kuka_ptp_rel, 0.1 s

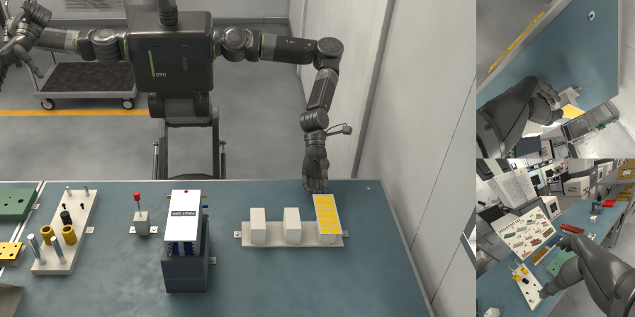R joints 88 102 -38 136 -104 83 -63, 377 -394 343, 70 36 -62, 44 -90 -2, 96, tips 15 -12 123, 21 106 124, 4 106 125, -13 107 122, -28 104 102. L joints 59 85 -70 105 48 -28 -136, 558 477 71, 100 -2 0, 0 0 100, 15, tips 14 -31 125, 21 -62 125, 4 -62 125, -12 -63 122, -28 -66 110. Torso joints 227. Base. Camera 1498 210 966, -77 1 -64, 2 100 -1

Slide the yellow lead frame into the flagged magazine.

L: GRIP(15.2)
